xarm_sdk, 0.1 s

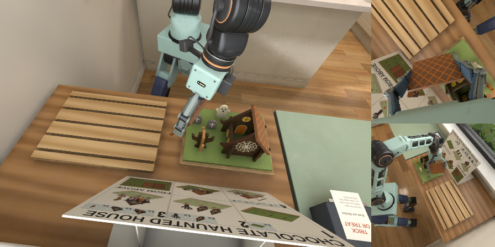R 474 237 141, 10 -17 -98, -99 4 -11, 121. Camera 772 340 545, -54 -21 -81, -45 89 7
arm.set_servo_cartesian([473.8, 236.5, 140.6, -173.7, -9.3, -93.5])
arm.set_gripper_position(746)

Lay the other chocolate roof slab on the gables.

arm.set_servo_cartesian([451.9, 280.4, 142.6, -175.8, -12.9, -85.1])
arm.set_gripper_position(688)
